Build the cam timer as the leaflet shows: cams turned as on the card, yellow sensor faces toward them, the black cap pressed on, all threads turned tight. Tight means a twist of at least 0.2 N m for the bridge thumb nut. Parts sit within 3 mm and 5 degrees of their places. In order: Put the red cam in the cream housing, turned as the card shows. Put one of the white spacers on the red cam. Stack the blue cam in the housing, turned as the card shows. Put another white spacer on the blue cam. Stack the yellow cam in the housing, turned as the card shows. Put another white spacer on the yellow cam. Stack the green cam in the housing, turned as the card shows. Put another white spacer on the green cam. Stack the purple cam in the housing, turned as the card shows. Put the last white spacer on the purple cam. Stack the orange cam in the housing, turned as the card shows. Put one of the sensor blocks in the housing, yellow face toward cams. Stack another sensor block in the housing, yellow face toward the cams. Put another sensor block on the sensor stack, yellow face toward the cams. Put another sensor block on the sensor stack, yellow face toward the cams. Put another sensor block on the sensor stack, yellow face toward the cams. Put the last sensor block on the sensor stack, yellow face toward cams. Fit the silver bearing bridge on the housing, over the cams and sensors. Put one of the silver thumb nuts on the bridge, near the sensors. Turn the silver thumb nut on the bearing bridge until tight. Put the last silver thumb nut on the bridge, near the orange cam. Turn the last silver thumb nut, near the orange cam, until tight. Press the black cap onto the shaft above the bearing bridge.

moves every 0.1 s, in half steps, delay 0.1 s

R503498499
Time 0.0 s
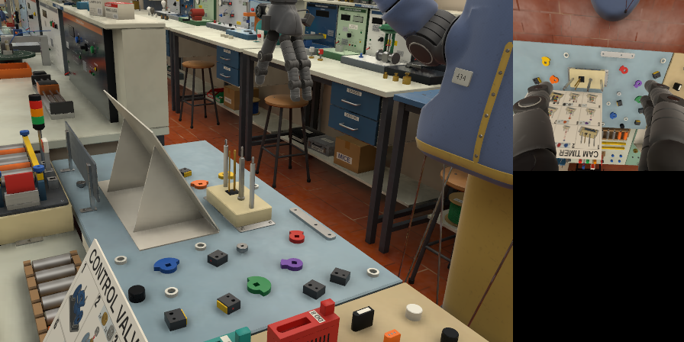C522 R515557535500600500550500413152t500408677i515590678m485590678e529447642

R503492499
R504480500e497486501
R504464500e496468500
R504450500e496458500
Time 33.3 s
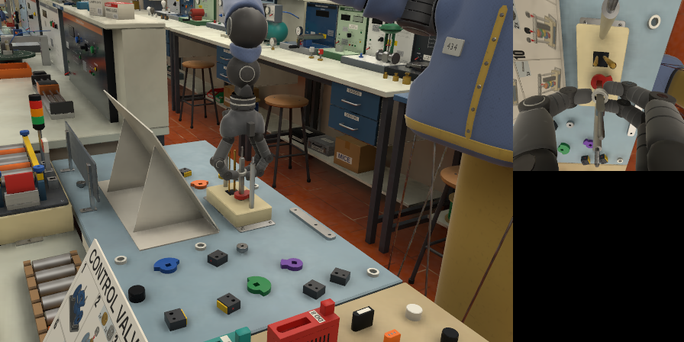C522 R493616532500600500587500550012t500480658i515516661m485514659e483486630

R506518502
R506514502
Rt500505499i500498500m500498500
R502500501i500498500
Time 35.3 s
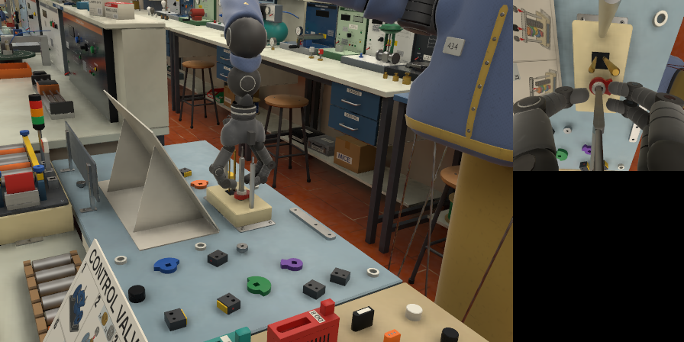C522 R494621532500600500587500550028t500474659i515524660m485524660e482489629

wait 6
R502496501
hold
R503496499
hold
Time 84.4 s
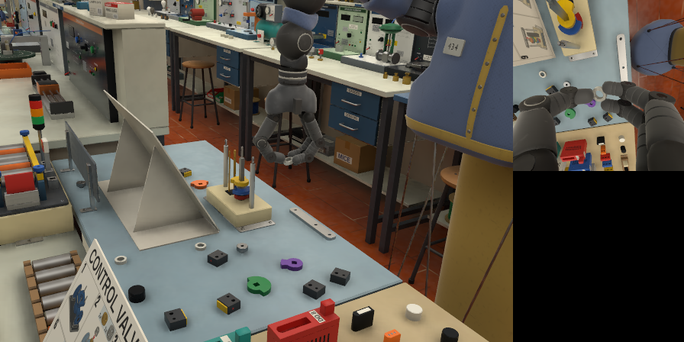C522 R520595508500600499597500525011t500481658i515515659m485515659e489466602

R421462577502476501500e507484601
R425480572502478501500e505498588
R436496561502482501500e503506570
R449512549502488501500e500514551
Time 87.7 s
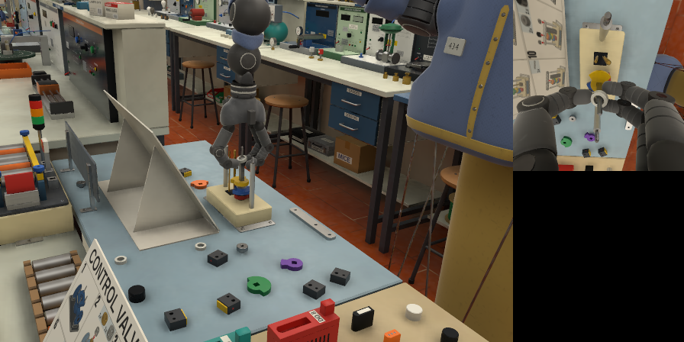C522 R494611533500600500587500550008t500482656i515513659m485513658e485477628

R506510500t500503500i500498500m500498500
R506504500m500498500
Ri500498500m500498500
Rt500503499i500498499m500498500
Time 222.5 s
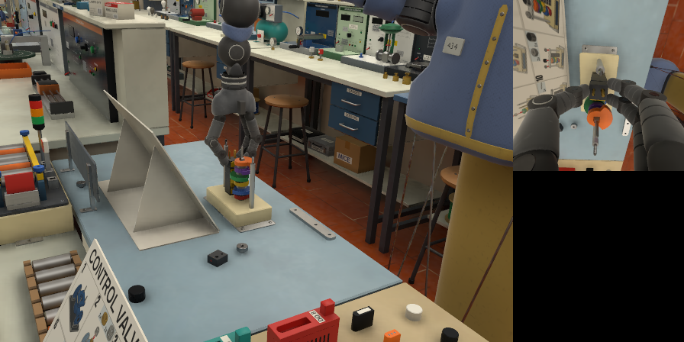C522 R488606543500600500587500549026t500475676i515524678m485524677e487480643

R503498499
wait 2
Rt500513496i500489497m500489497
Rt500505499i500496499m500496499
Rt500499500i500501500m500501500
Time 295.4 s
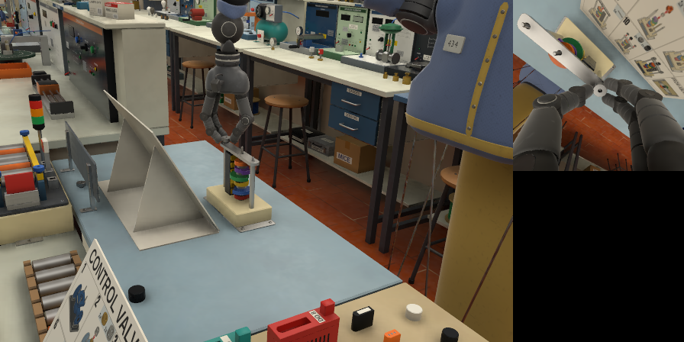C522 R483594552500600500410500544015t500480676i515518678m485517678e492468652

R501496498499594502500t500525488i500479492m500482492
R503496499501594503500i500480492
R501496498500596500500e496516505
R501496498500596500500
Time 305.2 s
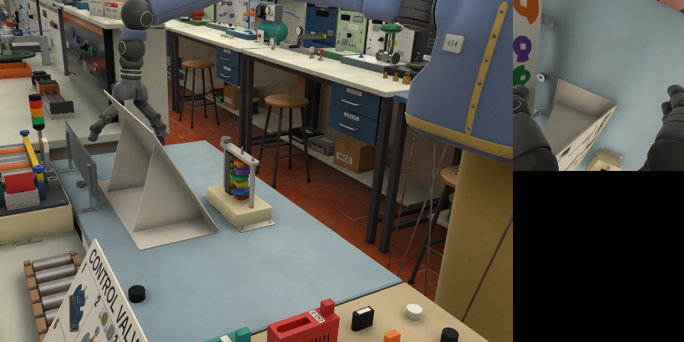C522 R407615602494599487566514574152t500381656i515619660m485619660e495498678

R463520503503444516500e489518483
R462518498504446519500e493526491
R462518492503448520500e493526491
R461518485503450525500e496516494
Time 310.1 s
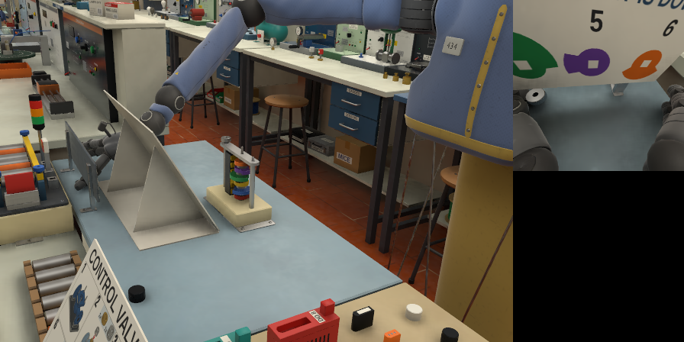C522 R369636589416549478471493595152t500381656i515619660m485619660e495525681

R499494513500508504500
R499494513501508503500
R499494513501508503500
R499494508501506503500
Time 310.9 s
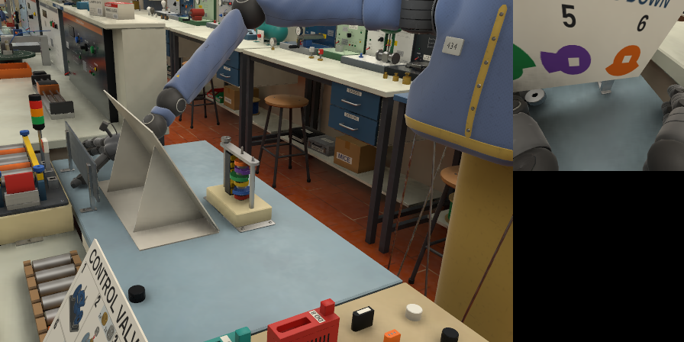C522 R368636594412546486480492598152t500381656i515619660m485619660e495526681

hold
Rt500505505i500495503m500495503
R504494500t500512511i500487508m500487508
R506492502501500503500t500513511m500487508
R506492502t500514511i500490507m500490507
R506494502501502503500t500515510i500489507m500489507
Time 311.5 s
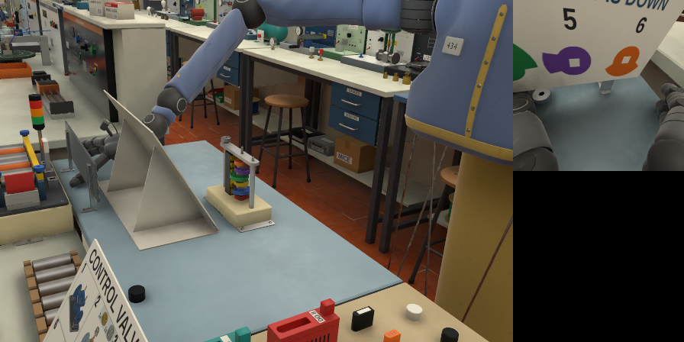C522 R369635594412546486480492598152t500389664i515609666m485609666e496526681

R506494502503502503500t500514509i500487508m500487508
R506494502t500512507i500487508m500487508
R506494502503500503500t500505503i500490506m500490506
Rt500504502i500497502m500497502
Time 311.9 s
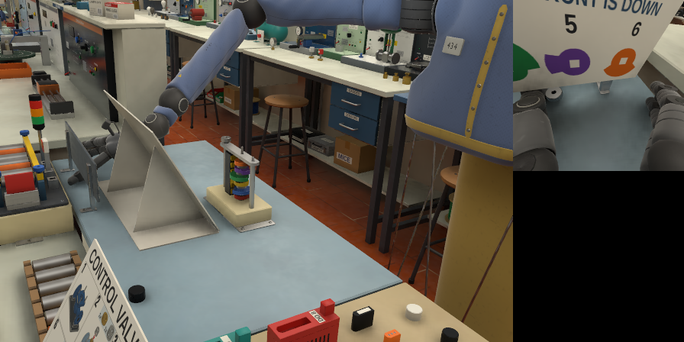C522 R369635595411545487481492598152t500402674i515596675m485596675e496526682

R504496501503502503500t500503502i500497502m500497502
R504494501503502503500i500499501
R504494500t500502500i500498501m500498501
R504494501503500503500t500511504i500491503m500491503
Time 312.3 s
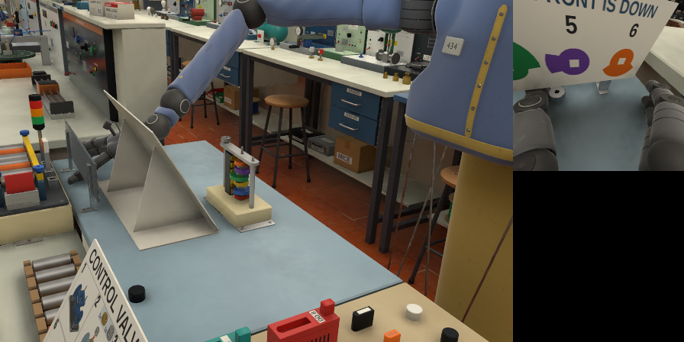C522 R370634595410543488482491598152t500405676i515591678m485591678e496526682

R502494501502502505500t500502501i500499500m500499500
Rm500501500
R503494499501500503500
R504494500501500503500t500498499i500503499
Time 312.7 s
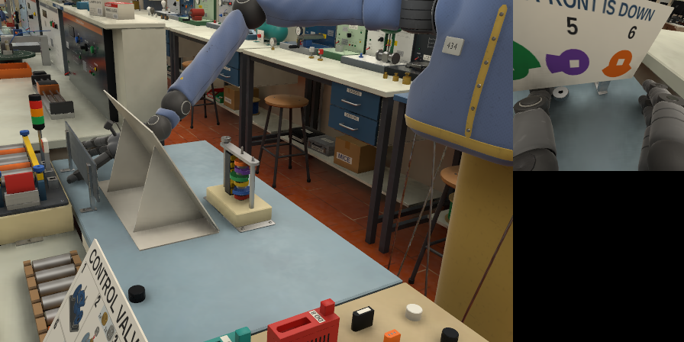C522 R370634595409541489483490598152t500410677i515588679m485588679e496526681

hold
Ri500501500
hold
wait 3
R503494499
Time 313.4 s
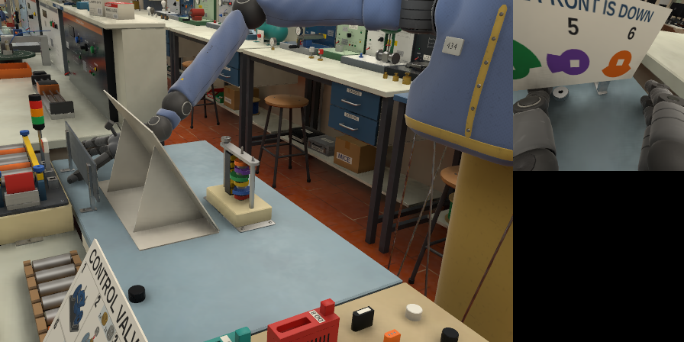C522 R370633595409540489483489598152t500408676i515591678m485590679e496526681

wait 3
R500496500t500509500i500491500m500492500
R499496502t500512500i500488500m500488500
R499498502503500499500t500512500i500489500
R497498501t500509500i500490499m500491499
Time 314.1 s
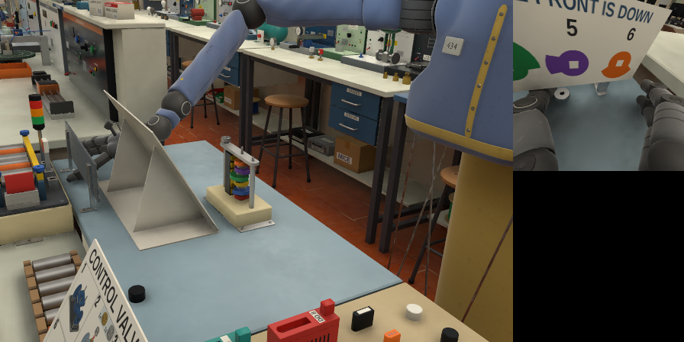C522 R369633596409540489483489598140t500417677i515581679m485580679e496526681

R497496501t500507500i500489499m500490499
R499496502t500507500i500490500m500490500
R499496502t500506500i500495500m500496500
R498496499t500501500i500499500
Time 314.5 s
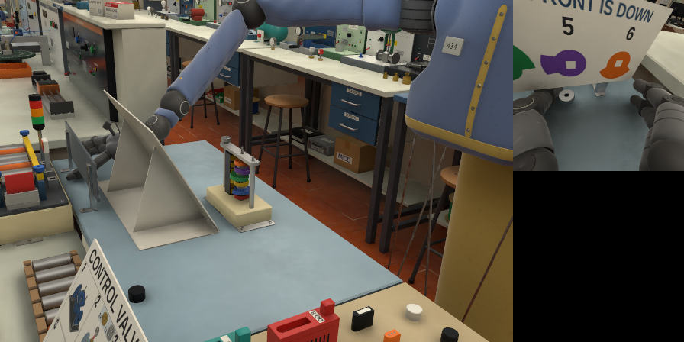C522 R369634596409541490483488598120t500426677i515569678m485569678e496526681

R498496499502500501500t500503501i500493500m500494500
R500496500t500499500i500499500m500498500e495498490
R499496502t500503500i500499500m500500499
Rt500513501i500494501m500493501
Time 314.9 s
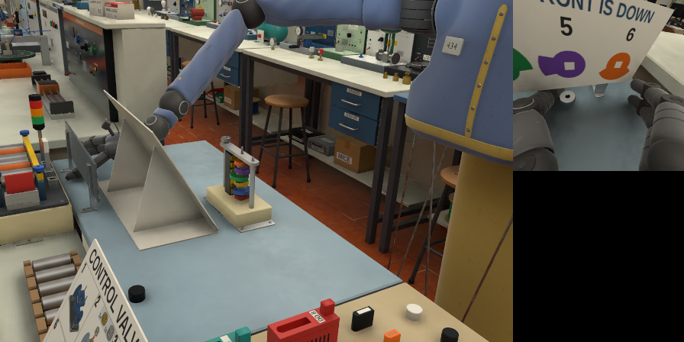C522 R368634596409541490483487598115t500428677i515565678m485566678e495526680

R499498502t500522501i500486501m500485501
Rt500501499i500502500m500501500
Rt500492498
Rt500485498i500511499
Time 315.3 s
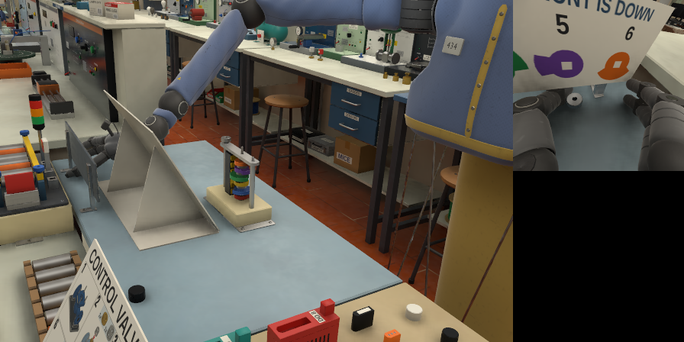C522 R367634597409541490483487598097t500440678i515560679m485560679e495525680

Rt500490498i500505499
Rt500494499
R503496499503500499500
R504494501501502496500t500498500
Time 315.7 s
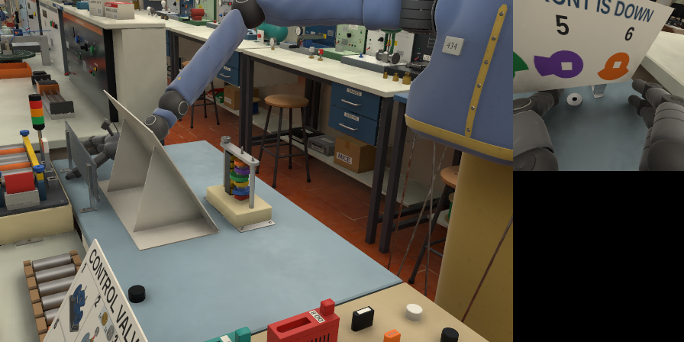C522 R367634597409541490483487598116t500428676i515568678m485567678e495525680

R506494507503506493500t500499500
R507494511504508491500t500501500
R508494512504510491500t500502500
R509494510504510489500t500503501
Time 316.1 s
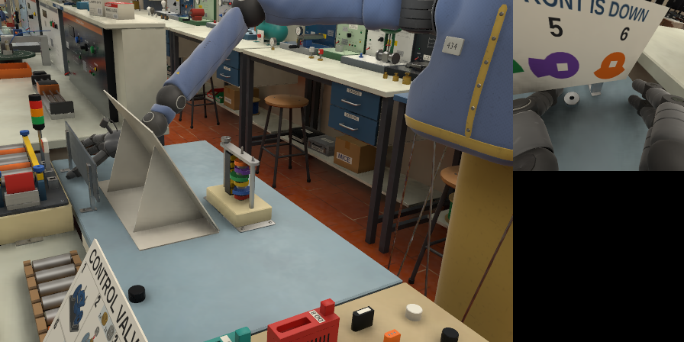C522 R368633599411546494487487598118t500427676i515568678m485567678e495524681

R509494510506510489500t500504501
R508494512506512489500t500504501
R508494512504512489500t500504501
R508494512505512487500
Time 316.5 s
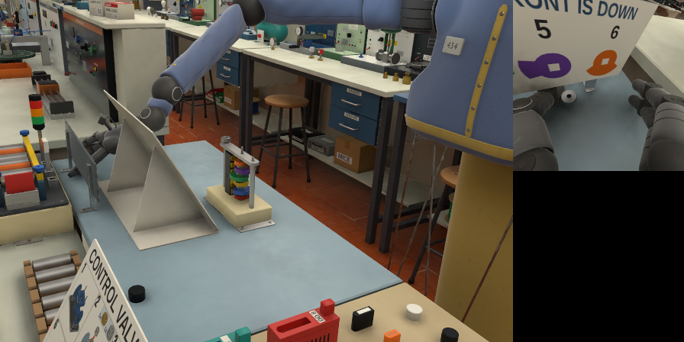C522 R370633601415553503494485599115t500430676i515568678m485567678e495523680

R508494512505512487500t500503500
R508496512504512489500t500503500
R508496514506510489500
R506494513506510489500
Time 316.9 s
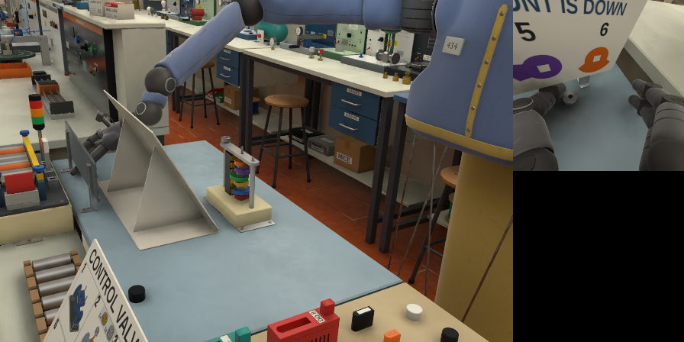C522 R371632604420560510500484599113t500432677i515568678m485567678e494523678

R505496510504510491500
R504496506
R505496504503504497500
hold
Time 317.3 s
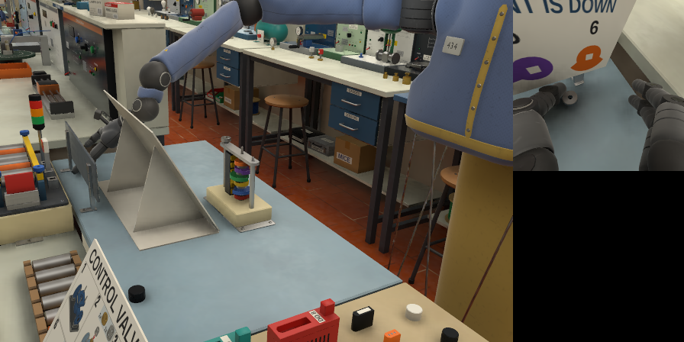C522 R372632606424564515504482598113t500432676i515568678m485567678e493523677

Rt500501500
hold
hold
R504498501
R505498504500502500500t500500501
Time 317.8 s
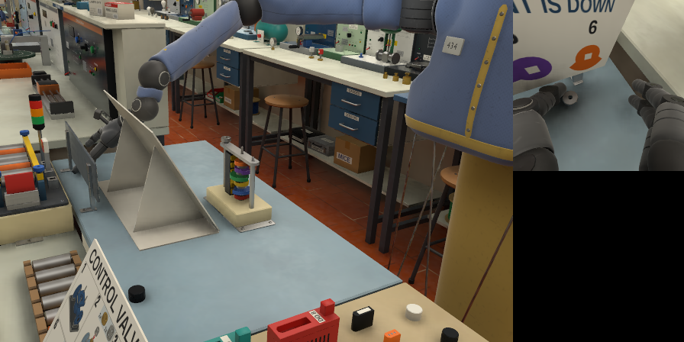C522 R372632606425564516505482598113t500432676i515568678m485567678e493523676

R508498507499504497500
R510498508499506497500
R510498508501508498500
R510498508501508498500t500501500
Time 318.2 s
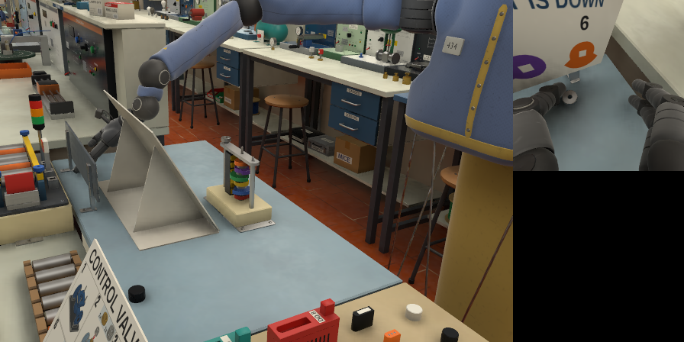C522 R373632608426565517508484598114t500431677i515568678m485567678e493523677

R509498510501506498500
R510498512501506498500
R511498511501508498500
R511498511501508498500
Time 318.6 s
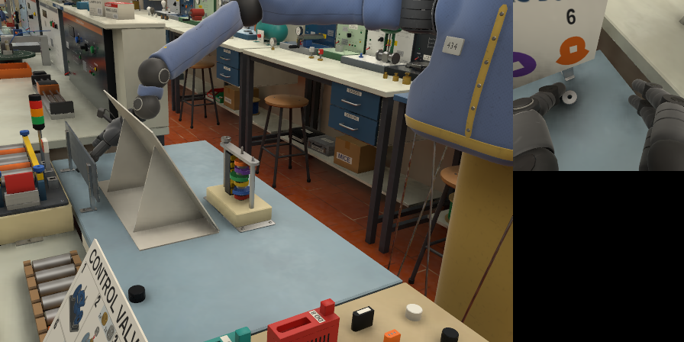C522 R375632610428566520513485598114t500431677i515568678m485567678e493523677

R510498508501508498500t500502500
R510498508501508498500
R508498507
R506496507502504501500
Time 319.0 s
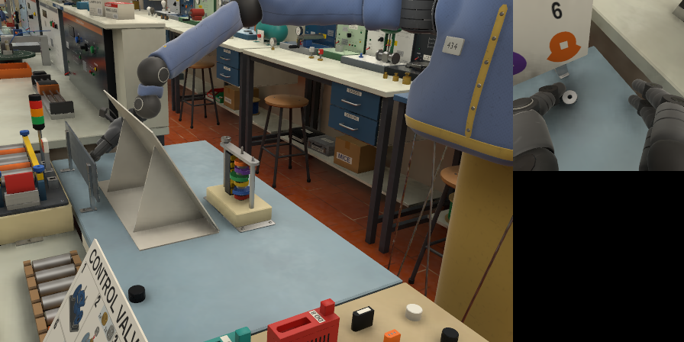C522 R377632612430567523519486597114t500431677i515568678m485567678e493524676

R505496504t500502500
R504496501503502499500
hold
hold
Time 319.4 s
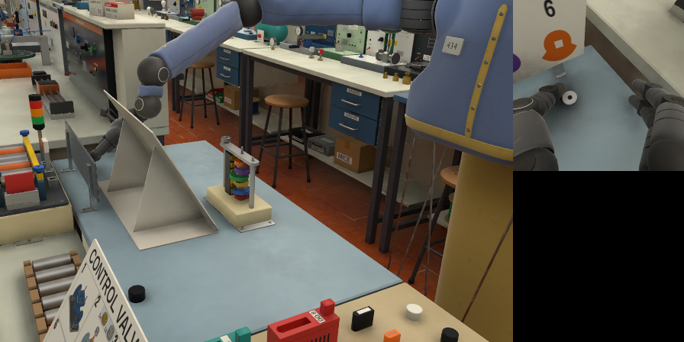C522 R378632613430567525520485597113t500432677i515568678m485567678e493524676

R500492494t500505500i500495500m500496500
R501484487500500500500t500512500i500488500m500488500
R505472487499504497500i500487500
R512464492498508493500i500488500m500488500
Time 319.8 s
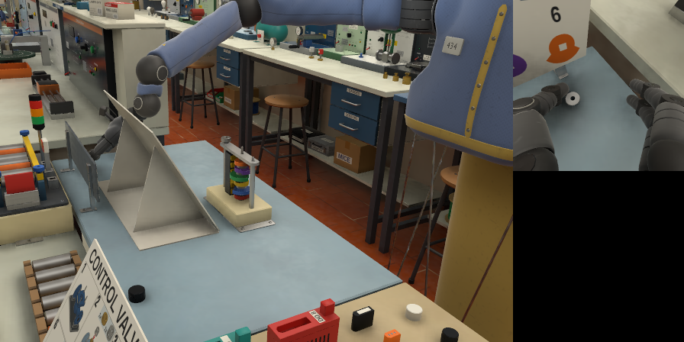C522 R378631612431568525521485597099t500439677i515561678m485561678e493524676

R514464497492516486500t500504500i500488500m500488500
R515470506487524482500t500503500i500488500m500488500
R515480510482536480500t500505500i500488500m500488500
R516488508477546481500t500507500i500488500m500488500e479500454
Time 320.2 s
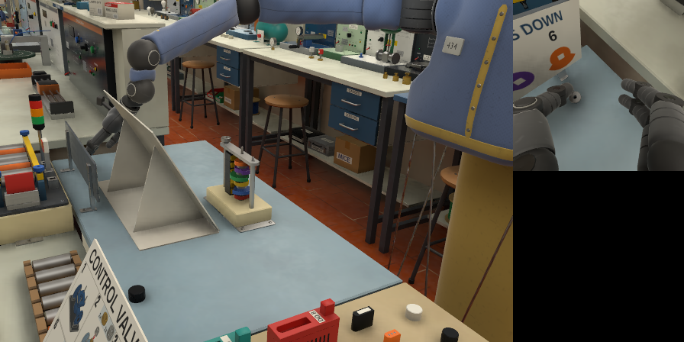C522 R381625612442576528532490594079t500445677i515547678m485547678e491521673

R517492506477552483500t500511500i500488500m500488500e478500447
R517490506478554485500t500512500i500488500m500488500e479500447
R518490505480556486500t500512500i500489500m500488500e477486442
R516490504481558488500t500512500i500495500m500495500e475470435
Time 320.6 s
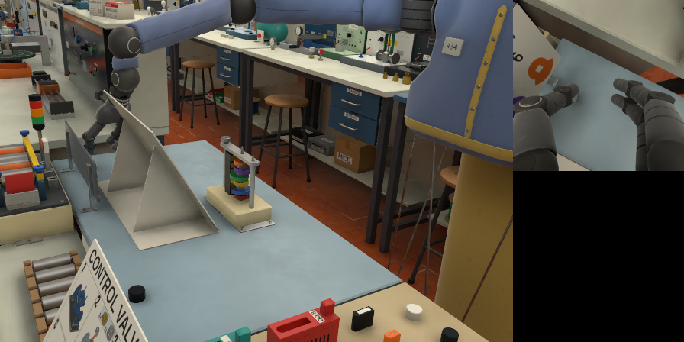C522 R384624614463587531564500577053t500457677i515533678m485533678e488521665

R513492499483558489500t500512500i500495500m500495500
R511492498484560492500t500503499m500497499
R511498500486560492500t500510497i500489498m500490498
R503496497488560493500t500502500i500499500m500499500
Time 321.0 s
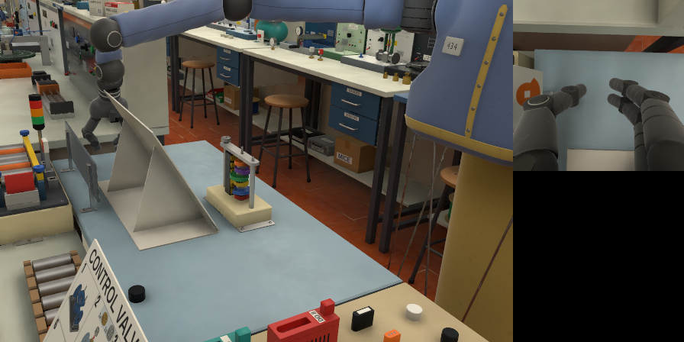C522 R387624614483594531591503541037t500467676i515527678m485527678e484517654

R500496494487560495500t500512497i500493498m500493498
R496492488486560497500t500499502i500504501m500504501
R492496486485562499500t500500501
R489498485487562501500e487470416
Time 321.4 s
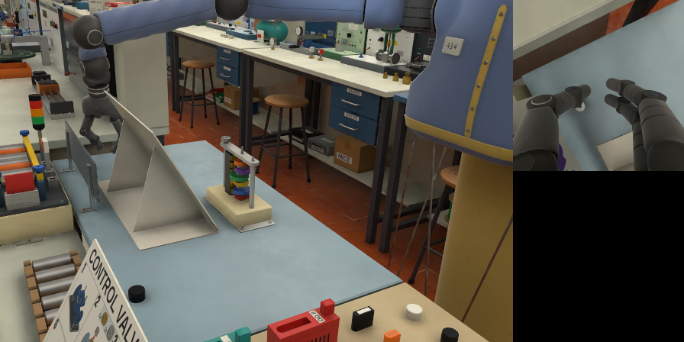C522 R386624612500597524600501496026t500474675i515523677m485523677e481516642

R487500484486562503500e491480428
R482494480485564505500e492510441
R484500481486562508500e496528464
R486502482488560508500e498526478
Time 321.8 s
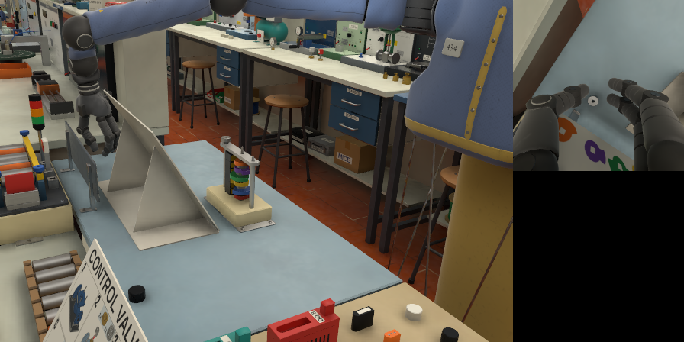C522 R383625608506599512587501451031t500472676i515526678m485526678e479512630

R487498482488554508500
R492502482490548509500
R492500486493540508500
R493502489495530507500
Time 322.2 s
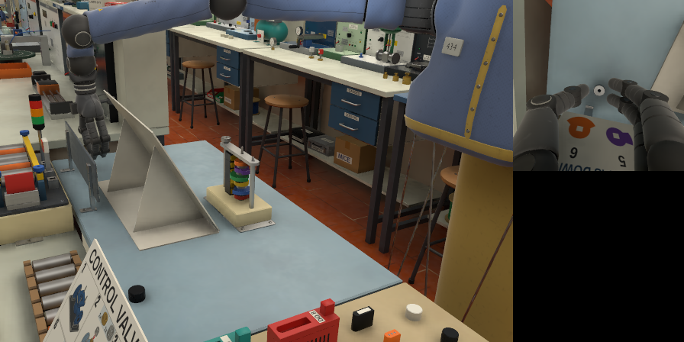C522 R379626604503600503562500421031t500472676i515526678m485526678e480515632

R493504489496520505500
R495504492499512504500
R498502493499506502500
hold
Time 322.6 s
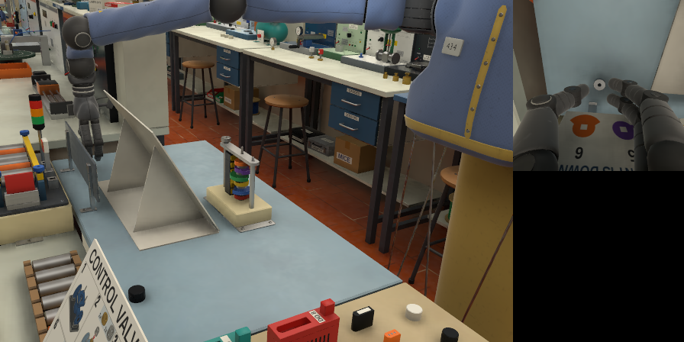C522 R377627602500600500550500413031t500472676i515526678m485526678e480517632

hold
hold
hold
hold
R506496500
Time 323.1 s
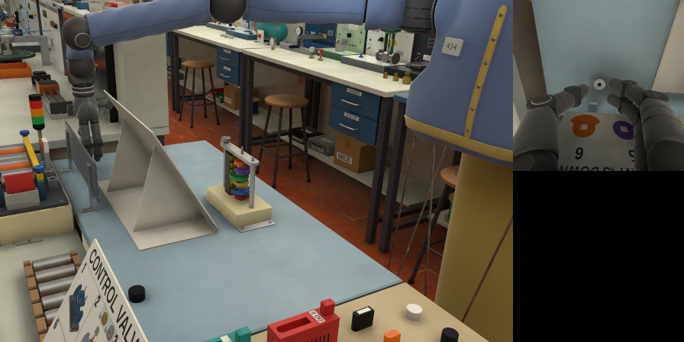C522 R376628602500600500550500413031t500472676i515526678m485526678e480517632

hold
R506496500
hold
hold
R507504498
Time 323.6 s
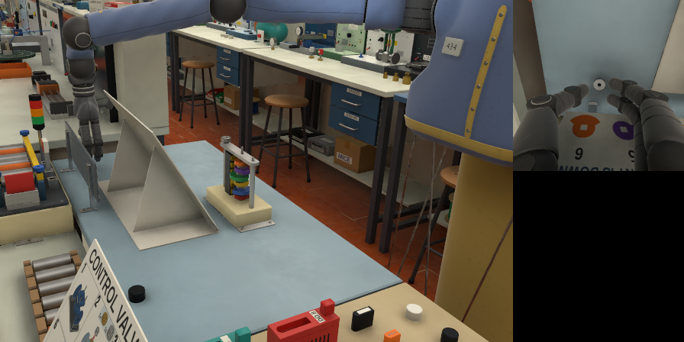C522 R377628602500600500550500413031t500472676i515526678m485526678e480517633

R507510498
R506516500
R506520500
R506520500
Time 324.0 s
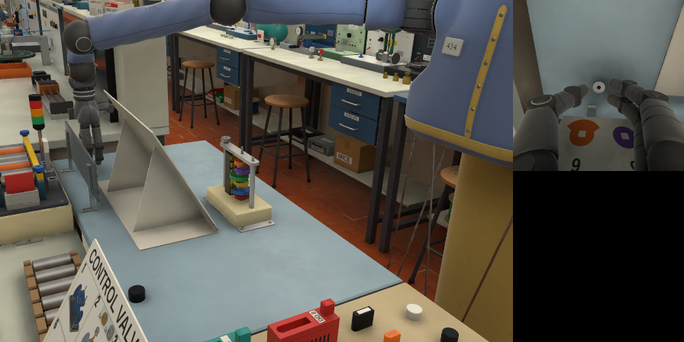C522 R377630602500600500550500413031t500472676i515526678m485526678e480519632

R504518500
R504512500
R504506500
R506502500t500499500
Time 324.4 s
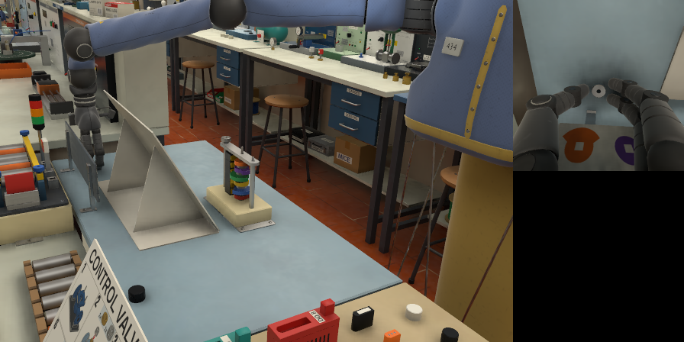C522 R377635602500600500550500413031t500472676i515526678m485526678e480521631

Ri500501500
hold
hold
Rt500504500i500496500m500496500
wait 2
